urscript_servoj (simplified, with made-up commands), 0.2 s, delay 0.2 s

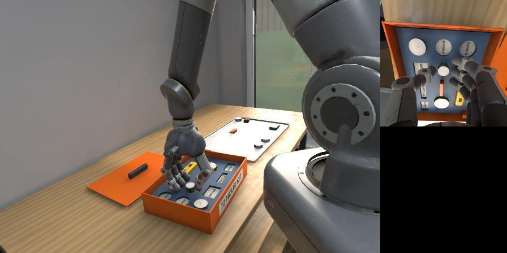R joints 71 31 8 126 -17 26 -23, 244 -380 73, 0 0 -100, 78 -63 0, 34, tips 0 -29 176, 30 27 178, 0 28 179, -30 27 178. Torso joints 860. Base. Camera 315 243 484, -13 -93 -35, -98 18 -9
servoj([1.2423, 0.5432, 0.1337, 2.2076, -0.2884, 0.4590, -0.4018])
rq_move(198)
set_thumb([0.000, -0.029, 0.176])
set_index([0.030, 0.027, 0.178])
set_middle([0.000, 0.028, 0.179])
set_ring([-0.030, 0.027, 0.178])
set_torso([0.860])
set_base([0.000, 0.000, 0.0000])

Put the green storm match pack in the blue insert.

servoj([1.1804, 0.4455, 0.2109, 2.2224, -0.3298, 0.5670, -0.4036])
rq_move(184)
set_thumb([0.000, -0.034, 0.176])
set_index([0.030, 0.032, 0.178])
set_middle([0.000, 0.032, 0.179])
set_ring([-0.030, 0.032, 0.178])
set_base([0.000, 0.000, -0.0002])
